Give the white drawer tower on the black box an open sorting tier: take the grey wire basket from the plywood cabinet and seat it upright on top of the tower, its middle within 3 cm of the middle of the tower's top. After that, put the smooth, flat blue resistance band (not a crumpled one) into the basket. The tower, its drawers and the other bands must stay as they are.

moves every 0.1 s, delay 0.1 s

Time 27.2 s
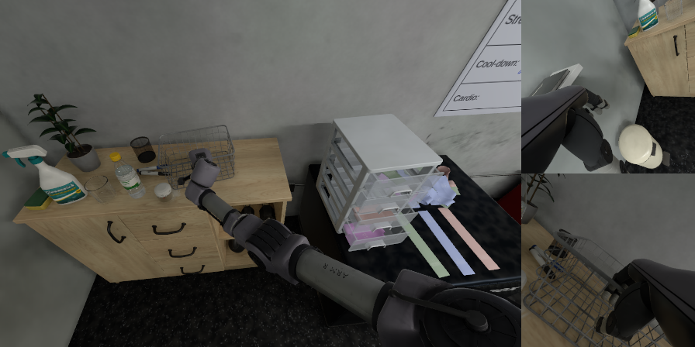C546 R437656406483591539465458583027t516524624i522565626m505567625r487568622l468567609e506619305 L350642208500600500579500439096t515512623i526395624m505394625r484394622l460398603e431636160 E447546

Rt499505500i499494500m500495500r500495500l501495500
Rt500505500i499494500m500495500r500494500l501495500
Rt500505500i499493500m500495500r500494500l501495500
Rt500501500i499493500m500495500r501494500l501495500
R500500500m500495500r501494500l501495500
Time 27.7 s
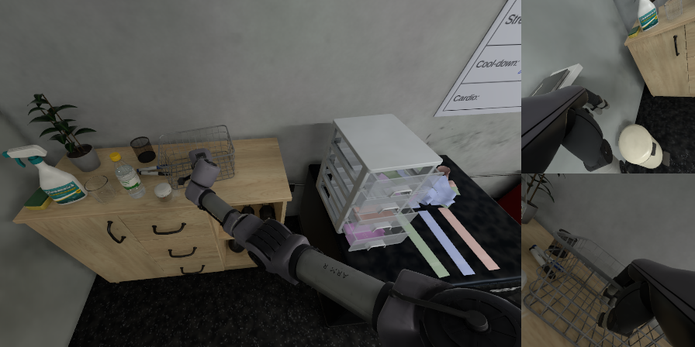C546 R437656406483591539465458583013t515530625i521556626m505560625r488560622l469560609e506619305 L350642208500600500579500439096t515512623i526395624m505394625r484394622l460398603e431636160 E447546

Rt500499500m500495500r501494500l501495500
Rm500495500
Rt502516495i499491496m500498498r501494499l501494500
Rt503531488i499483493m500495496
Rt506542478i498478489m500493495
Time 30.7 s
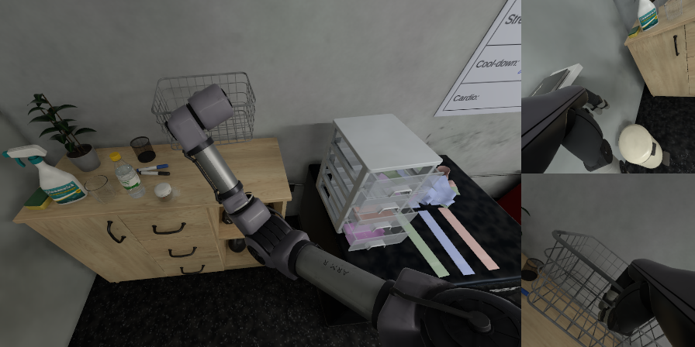C546 R459591390488591539473459587000t515534624i520548625m505548622r489546621l472548609e506617307 L350642208500600500579500439096t515512623i526395624m505394625r484394622l460398603e430636160 E447546

Rl499497499
Rl499498499 B498498500
Rl499499500 B494495500
R500498501m500495497l499499500 B488490500
Ri498481490l499498499 B481485500
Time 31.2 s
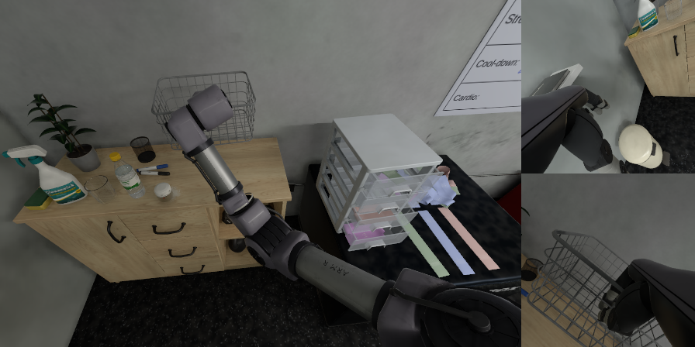C546 R459591390488591540473458587000t515534624i520548625m505548622r489547621l472548609e506617307 L350642208500600500579500439096t515512623i526395624m505394625r484394622l460398603e431636161 E447546

Rr500495497l499497499 B476481500
Rl499497499 B471477500
R501498500503500501500i498481491l499498499 B466473500
Rl499498499 B460468500
Rl498499500 B456465500
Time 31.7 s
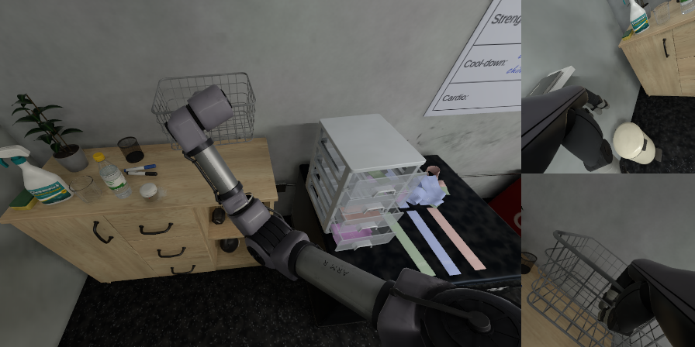C546 R459591390487591540473458587000t515534624i521548625m505548622r489546621l472548609e506617307 L350642208500600500579500439096t515512623i526395624m505394625r484394622l460398603e431636161 E447546

Rl498499500 B453463500
Rl499498499 B450461500
Rl499498499 B446458500
Rl498498499 B444456500
Rl498499500 B442453501
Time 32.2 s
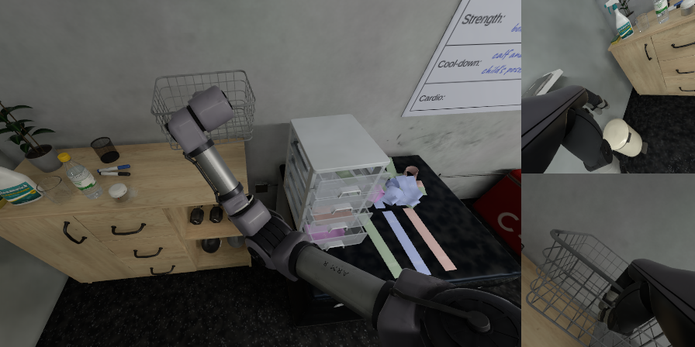C546 R459591390487591541473457586000t515534624i520548625m505548622r489547621l472549609e506617307 L350642208500600500579500439096t515512623i526395624m505394625r484394622l460398603e431636161 E447546

Rl498500500 B441453501
Rl498499500 B441453500
Ri498482491l498499500 B441453500
Rm500494496l498498499 B440452500
Rl499498499 B440453500
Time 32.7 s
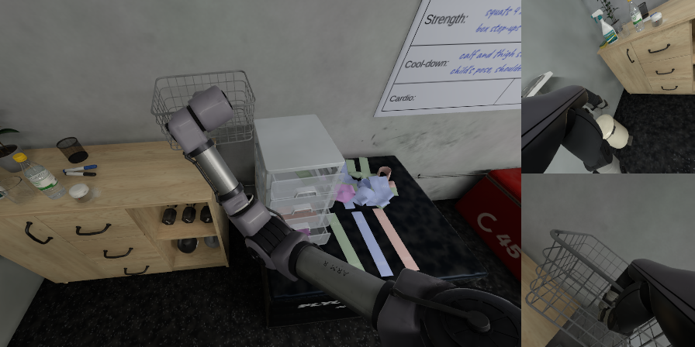C546 R459591390487591540473458586000t515534624i520548625m505548622r489547621l471549609e506617307 L350642208500600500579500439096t515512623i526395624m505394625r484394622l460398603e431636161 E447546

Rl498499500 B442454500
Rl498500500 B444455501
Rl498499500 B446457501
Rl498499500 B449460500
Rl498499500 B454464500
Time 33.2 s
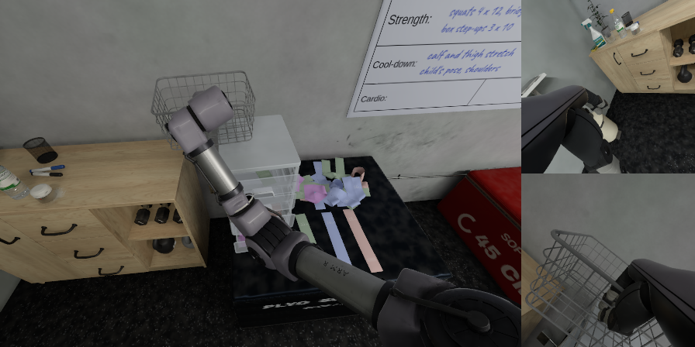C546 R459591390487591541473457586000t515534624i520548625m505548622r489547621l471550609e506617307 L350642208500600500579500439096t515512623i526395624m505394625r484394622l460398603e430636160 E447546

Rl498498499 B459467500
B462470500
Rl499500500 B467474500
B471477500
B477482500
